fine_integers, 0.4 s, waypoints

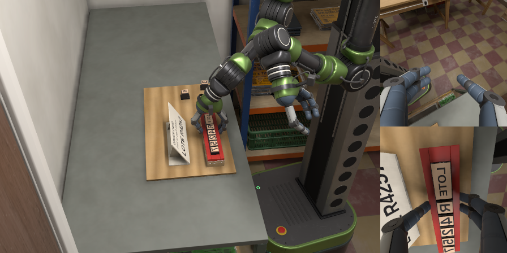R 484 63 50, -2 3 -100, -98 20 2, 49, tips 0 -31 144, 12 35 146, -12 35 146. L 320 391 321, -49 39 -78, 67 74 -5, 50, tips 0 34 145, 12 -33 147, -12 -32 147. Base. Camera 864 1147 1116, -20 -71 -68, -96 29 -2
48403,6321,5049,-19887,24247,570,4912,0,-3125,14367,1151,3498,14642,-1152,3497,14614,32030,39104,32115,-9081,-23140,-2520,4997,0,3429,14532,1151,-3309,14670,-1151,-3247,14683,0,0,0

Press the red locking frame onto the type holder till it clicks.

48384,6355,5587,-19874,24214,568,5596,0,-3509,14429,1151,3888,14686,-1151,3885,14658,31906,39079,32104,-9075,-23141,-2536,4980,0,3386,14603,1151,-3328,14668,-1151,-3264,14681,-19,-14,-1
